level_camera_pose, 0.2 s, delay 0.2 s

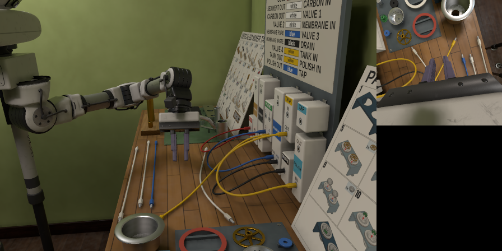R -36 351 798, -1 87 -50, -100 0 0, 20. Base. Camera 505, -1 31 95, 100 4 0
R491588449499587450400500500020 B500500500

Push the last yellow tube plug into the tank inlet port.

R478602436477587456411499545020
